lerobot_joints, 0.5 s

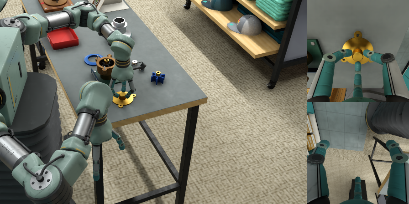R joints 91 52 -71 126 -127 133 116, 386 -235 190, 0 0 -100, 0 100 0, 142, tips 0 -82 147, 71 41 147, -71 41 147. L joints 75 53 -82 113 -135 109 -12, 449 268 32, 1 0 -100, 80 -60 0, 32, tips 0 24 147, 21 -12 147, -21 -12 147. Torso joints 330. Base. Camera 478 -1132 1162, 6 76 -64, 100 -3 5
{"right_j1.pos": 90.9, "right_j2.pos": 51.9, "right_j3.pos": -71.0, "right_j4.pos": 126.0, "right_j5.pos": -127.1, "right_j6.pos": 133.4, "right_j7.pos": 116.4, "right_grip.pos": 100, "right_thumb_x.pos": 0.0, "right_thumb_y.pos": -81.8, "right_thumb_z.pos": 146.7, "right_index_x.pos": 70.7, "right_index_y.pos": 40.8, "right_index_z.pos": 146.7, "right_middle_x.pos": -70.7, "right_middle_y.pos": 40.8, "right_middle_z.pos": 146.7, "left_j1.pos": 75.5, "left_j2.pos": 53.1, "left_j3.pos": -82.4, "left_j4.pos": 113.2, "left_j5.pos": -135.2, "left_j6.pos": 108.9, "left_j7.pos": -12.0, "left_grip.pos": 23, "left_thumb_x.pos": 0.0, "left_thumb_y.pos": 23.8, "left_thumb_z.pos": 146.8, "left_index_x.pos": 21.0, "left_index_y.pos": -12.1, "left_index_z.pos": 146.7, "left_middle_x.pos": -21.2, "left_middle_y.pos": -12.1, "left_middle_z.pos": 146.5, "t1.pos": 330.0, "forward.pos": 0.0, "left.pos": 0.0, "turn_left.pos": 0.0}

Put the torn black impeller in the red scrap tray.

{"right_j1.pos": 90.9, "right_j2.pos": 51.9, "right_j3.pos": -71.0, "right_j4.pos": 126.0, "right_j5.pos": -127.1, "right_j6.pos": 133.5, "right_j7.pos": 116.5, "right_grip.pos": 100, "right_thumb_x.pos": 0.0, "right_thumb_y.pos": -81.8, "right_thumb_z.pos": 146.7, "right_index_x.pos": 70.7, "right_index_y.pos": 40.8, "right_index_z.pos": 146.7, "right_middle_x.pos": -70.7, "right_middle_y.pos": 40.8, "right_middle_z.pos": 146.8, "left_j1.pos": 87.8, "left_j2.pos": 60.4, "left_j3.pos": -81.2, "left_j4.pos": 117.2, "left_j5.pos": -128.7, "left_j6.pos": 118.9, "left_j7.pos": -20.0, "left_grip.pos": 24, "left_thumb_x.pos": 0.0, "left_thumb_y.pos": 24.5, "left_thumb_z.pos": 146.8, "left_index_x.pos": 21.9, "left_index_y.pos": -12.4, "left_index_z.pos": 146.8, "left_middle_x.pos": -22.1, "left_middle_y.pos": -12.8, "left_middle_z.pos": 146.6, "t1.pos": 330.0, "forward.pos": -0.1, "left.pos": 0.2, "turn_left.pos": 0.0}
